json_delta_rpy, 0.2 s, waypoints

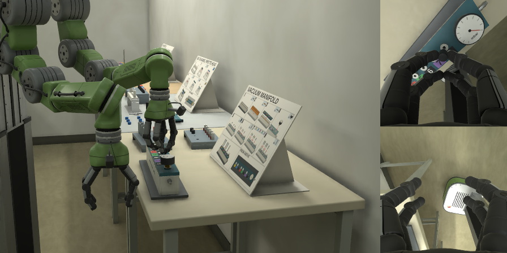R 367 -462 934, 0 0 -100, -96 -27 0, 68, tips 18 -42 146, 18 42 146, -18 42 146, -18 -42 147. L 447 -143 978, 0 0 -100, -52 -85 0, 10, tips 19 12 147, 18 -14 146, -18 -7 144, -18 7 144. Base. Camera 634 -1548 1384, -7 97 -23, 100 7 0

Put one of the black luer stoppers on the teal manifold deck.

{"right": {"position": {"x": -0.1, "y": 0.6, "z": 0.1}, "rotation": {"roll": -0.1, "pitch": 0.0, "yaw": 0.0}, "thumb": {"thumb_x": 0.0, "thumb_y": -0.2, "thumb_z": 0.0}, "index": {"index_x": 0.0, "index_y": 0.8, "index_z": 0.0}, "middle": {"middle_x": 0.0, "middle_y": 0.3, "middle_z": 0.0}, "ring": {"ring_x": 0.0, "ring_y": -0.7, "ring_z": 0.0}}, "left": {"position": {"x": 0.0, "y": 0.0, "z": -6.0}, "rotation": {"roll": -0.1, "pitch": -0.1, "yaw": 0.5}, "grip": 0.00, "thumb": {"thumb_x": 0.0, "thumb_y": -6.1, "thumb_z": -2.3}, "index": {"index_x": 0.0, "index_y": 9.0, "index_z": -3.3}, "middle": {"middle_x": 0.0, "middle_y": 2.1, "middle_z": -0.8}, "ring": {"ring_x": 0.0, "ring_y": -2.4, "ring_z": -0.6}}, "base": {"forward": -0.6, "left": 0.0, "turn_left": 0.0}}
